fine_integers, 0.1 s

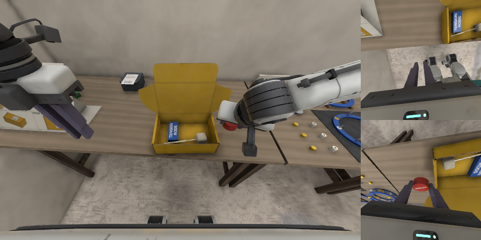R 438 -193 901, 52 -18 -84, 33 94 1, 55. L 328 253 996, 0 0 -100, 0 -100 0, 17. Base. Head 0 49. Camera 148 0 1252, 66 0 -75, 0 -100 0
43846,-19286,90093,4361,25283,-1193,5457,32756,25332,99609,-31397,68,70,1729,0,0,0,1,8542

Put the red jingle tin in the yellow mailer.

45797,-14777,89775,2583,25237,-601,5086,32746,25356,99592,-31404,68,72,1729,-1,5,-3,3,8542
